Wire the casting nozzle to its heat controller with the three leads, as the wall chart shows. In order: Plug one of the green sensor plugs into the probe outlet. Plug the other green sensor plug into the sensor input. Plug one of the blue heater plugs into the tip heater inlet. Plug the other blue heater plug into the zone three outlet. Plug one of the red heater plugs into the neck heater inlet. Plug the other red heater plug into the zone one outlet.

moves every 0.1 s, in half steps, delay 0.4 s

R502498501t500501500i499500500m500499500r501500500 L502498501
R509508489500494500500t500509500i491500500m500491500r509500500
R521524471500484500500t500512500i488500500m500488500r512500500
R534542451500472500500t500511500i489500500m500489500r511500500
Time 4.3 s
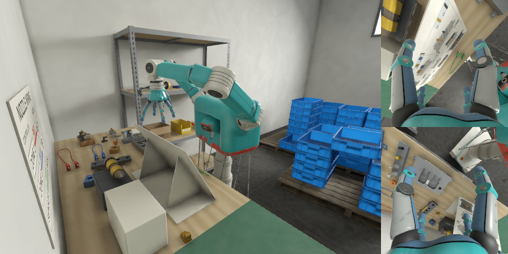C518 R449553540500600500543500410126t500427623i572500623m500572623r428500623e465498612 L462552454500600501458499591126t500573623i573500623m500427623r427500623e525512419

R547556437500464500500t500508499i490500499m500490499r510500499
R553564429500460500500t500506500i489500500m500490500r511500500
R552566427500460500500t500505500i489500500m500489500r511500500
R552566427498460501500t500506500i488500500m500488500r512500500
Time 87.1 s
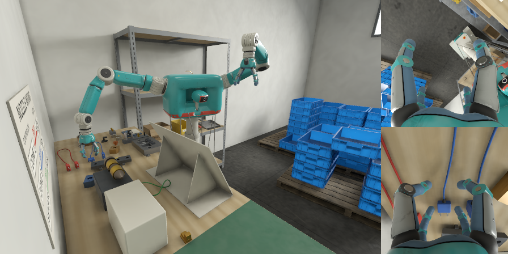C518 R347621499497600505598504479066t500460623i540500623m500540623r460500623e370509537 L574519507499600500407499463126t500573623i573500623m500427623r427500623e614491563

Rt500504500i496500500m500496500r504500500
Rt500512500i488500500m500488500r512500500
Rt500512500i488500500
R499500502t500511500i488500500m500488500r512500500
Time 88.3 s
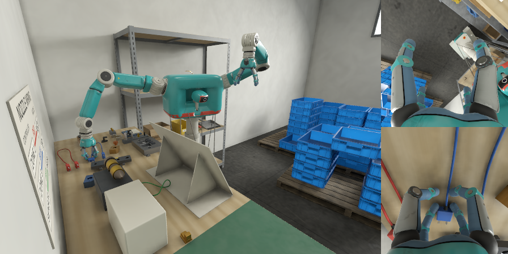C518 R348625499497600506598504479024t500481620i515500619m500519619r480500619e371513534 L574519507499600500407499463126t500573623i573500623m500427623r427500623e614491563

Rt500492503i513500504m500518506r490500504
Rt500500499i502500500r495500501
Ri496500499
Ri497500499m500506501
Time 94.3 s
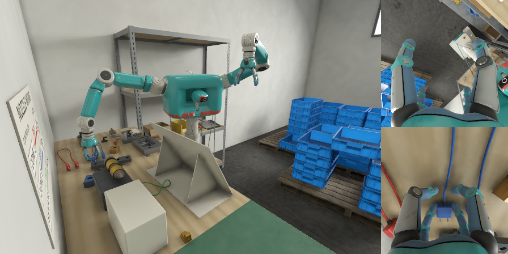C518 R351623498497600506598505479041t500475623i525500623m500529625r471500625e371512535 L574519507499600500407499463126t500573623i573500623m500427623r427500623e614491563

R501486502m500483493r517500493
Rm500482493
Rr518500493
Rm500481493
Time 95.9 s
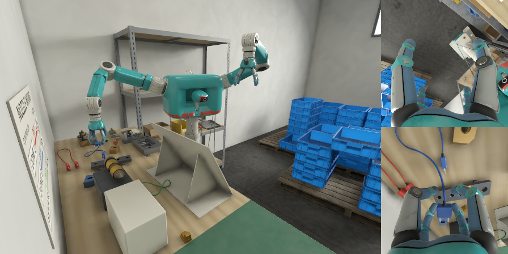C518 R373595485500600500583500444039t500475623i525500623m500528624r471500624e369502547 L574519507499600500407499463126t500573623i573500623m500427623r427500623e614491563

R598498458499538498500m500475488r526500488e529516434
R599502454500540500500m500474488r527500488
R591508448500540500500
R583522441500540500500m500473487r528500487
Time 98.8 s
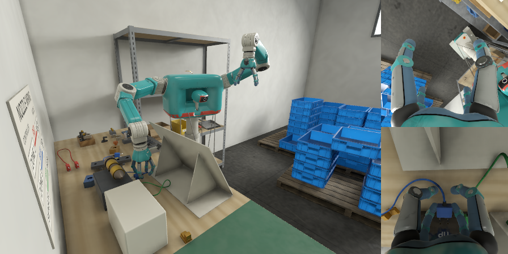C518 R444615437503600503488503401039t500475623i525500623m500528624r472500624e412531494 L574519507499600500407499463126t500573623i573500623m500427623r427500623e614491563

R480498489r536500479
R485496490
R488496493
hold
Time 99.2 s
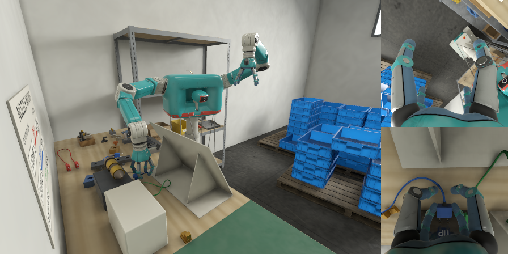C518 R443616436502600502488502401039t500475623i525500623m500528624r472500624e412531494 L574519507499600500407499463126t500573623i573500623m500427623r427500623e614491563

R488496493
hold
Rm500464479
hold
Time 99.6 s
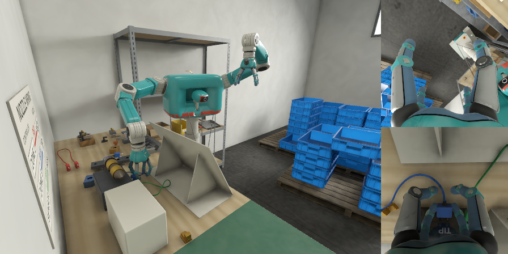C518 R441616435501600501489501401039t500475623i525500623m500528624r472500624e412531494 L575519507499600500407499463126t500573623i573500623m500427623r427500623e614491563

R491496496
R499496502
R504498507
R506502507
R508502506
hold
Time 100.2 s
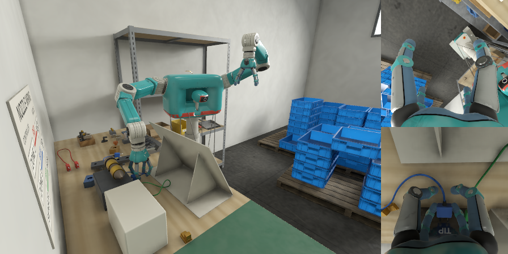C518 R441616435501600501489501401039t500475623i525500623m500528624r472500624e412531494 L575519507499600500407499463126t500573623i573500623m500427623r427500623e614491563

hold
hold
hold
hold
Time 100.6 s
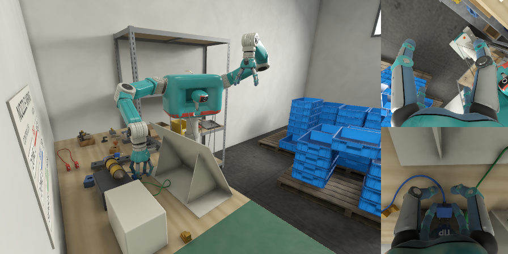C518 R442616436500600500488500401039t500475623i525500623m500528624r472500624e412531494 L574519507499600500407499463126t500573623i573500623m500427623r427500623e614491563

R498496499
R492494494
R488494493
R488496493
R490498494
R496498499501502502500
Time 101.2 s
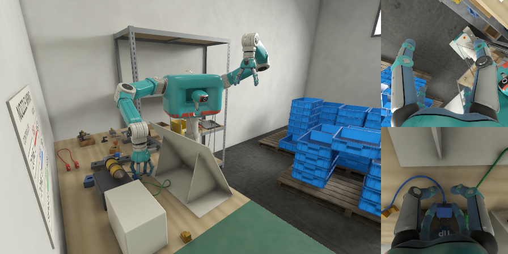C518 R442616436500600500488500401039t500475623i525500623m500528624r472500624e412531494 L574519507499600500407499463126t500573623i573500623m500427623r427500623e614491563

R496496501
hold
R494496500498500501500
R489496497495500505500
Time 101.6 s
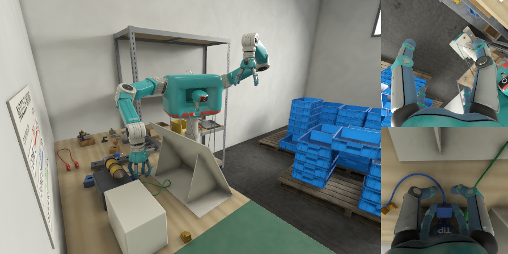C518 R441616434501600500488501401039t500475623i525500623m500528624r472500624e413532494 L575519507499600500407499463126t500573623i573500623m500427623r427500623e614491563

R481498493492500508500
R476498490491500511500
R476498488491502513500e504490499
R472498487489502513500e503490497
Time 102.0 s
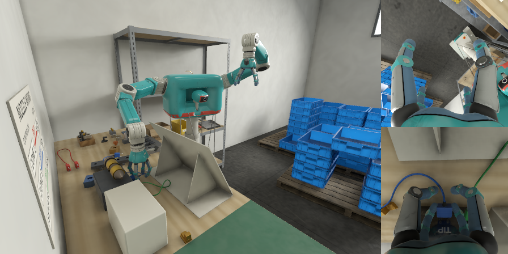C518 R440616434500600500488500401039t500475623i525500623m500528624r472500624e413532494 L575519507499600500407499463126t500573623i573500623m500427623r427500623e614491563

R467498486489502513500
R467498486
R473498491495502505500
hold
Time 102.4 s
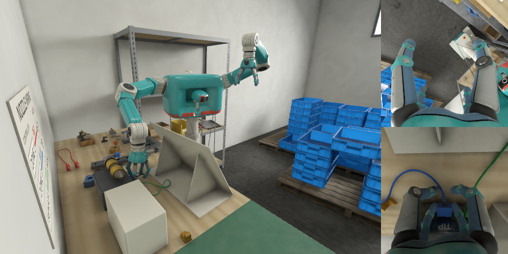C518 R439616433493600495489494401039t500475623i525500623m500528624r472500624e413531494 L575519507499600500407499463126t500573623i573500623m500427623r427500623e614491563

hold
R487498497
R499498502
R501498504
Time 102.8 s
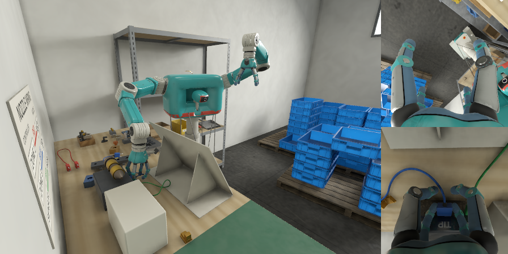C518 R438617432489599491489490401039t500475623i525500623m500528624r472500623e413530494 L575519507499600500407499463126t500573623i573500623m500427623r427500623e614491563

hold
hold
hold
R497496503t500496500i505500500m500468481r532500481
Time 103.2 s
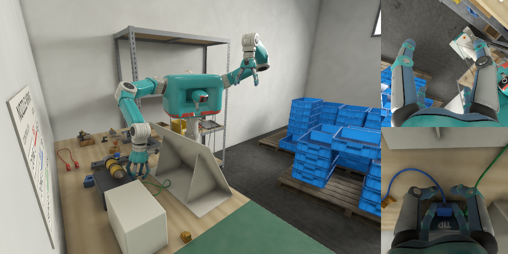C518 R438617432488599491489489401039t500475623i525500623m500528624r472500624e413529494 L574519506499600500407499463126t500573623i573500623m500427623r427500623e614491563

R496494501t500487500i513500500m500476486r524500486
Rt500479500i521500500m500485490r515500490
Rt500479500i521500500m500492494r507500494
Rm500495496r504500496
Rm500499498r500500498
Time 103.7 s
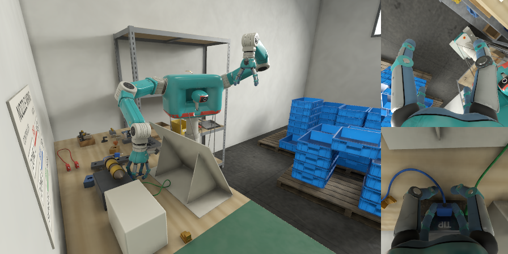C518 R438617432488599491489489401040t500474623i525500623m500528624r472500623e413529494 L574519506499600500407499463126t500573623i573500623m500427623r427500623e614491563

Rt500506500i496500500m500498501r502500501
R496492501t500511499i491500499m500502502r497500502
R499494502t500505499i492500499m500495500r504500501
Rt500515497i475500494m500476491r522500492
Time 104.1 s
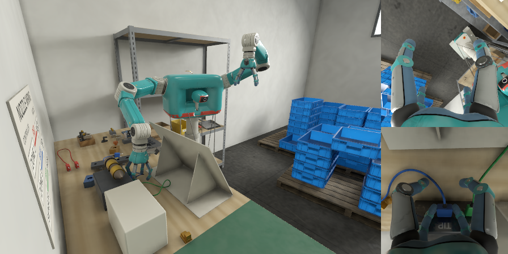C518 R438617432488599491489490401064t500452624i546500624m500530621r471500621e413529494 L574519506499600500407499463126t500573623i573500623m500427623r427500623e614491563

Rt500503500i497500500m500507501r492500501
Rm500510501r488500502
Rm500512501r486500501
Rm500507501r492500501
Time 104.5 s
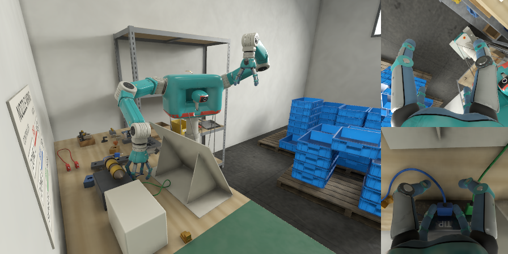C518 R438616432488599491489489401059t500459623i542500623m500532622r469500622e413529494 L575519507499600500407499463126t500573623i573500623m500427623r427500623e614491563

Rm500501500r499500500
R506484507
R515462517m500498500r502500500
R513446525500496500500t500504500i495500500m500492500r508500500
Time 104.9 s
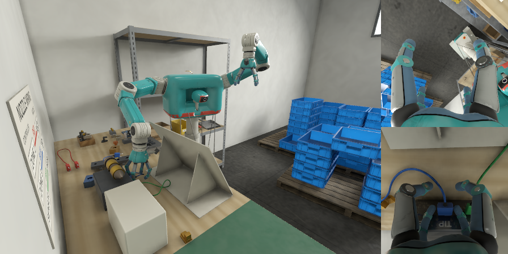C518 R438616432487599490489489401062t500463623i537500623m500538623r462500623e413529494 L575519507499600500407499463126t500573623i573500623m500427623r427500623e614491563

R500440531501486498500m500490500r510500500
R483450536507470494500t500504500m500495500r505500500
R473466539510454491500t500504500i495500500m500495500r505500500e452468528
R469480544512442490500t500504500i495500500e452476530
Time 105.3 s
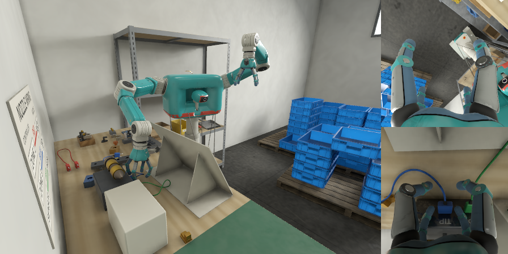C518 R439613434487599491489489401064t500462623i538500623m500539623r461500623e412527494 L575519506499600500407499463126t500573623i573500623m500427623r427500623e614491563

R463484548514438490500t500502500i498500500m500499500r501500500
R462486548513440494500t500508498i488500497m500486496r514500496
R459488547508438498500t500502500i499500500m500499500r501500500
R461490546506436498500t500507498i489500497m500489496r512500496
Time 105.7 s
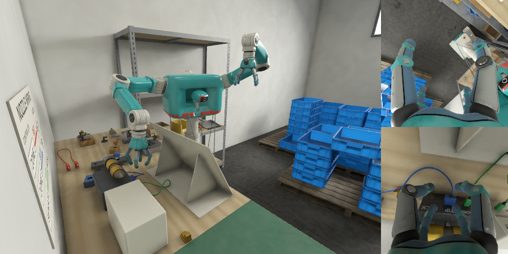C518 R437603441493599492509493401052t500467623i533500623m500532623r468500623e403519499 L574519507499600500407499463126t500573623i573500623m500427623r427500623e614491563

R462492544502438499500t500498501i504500501m500505501r495500501
R460494544500438500500m500505501
R460496542500436500500r493500502
R458496543500436500500i503500501
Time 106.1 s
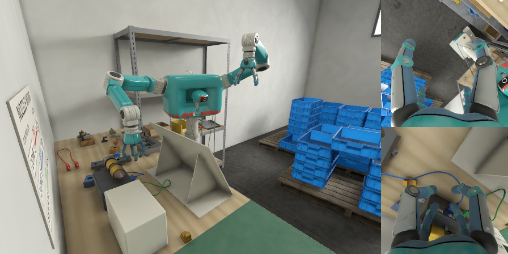C518 R429601451499600499552499414037t500473622i526500622m500524622r476500622e393516506 L574519507499600500407499463126t500573623i573500623m500427623r427500623e614491563

R457496545500436500500
R457496545500436500500
R457496545500438500500
R457496545500438500500
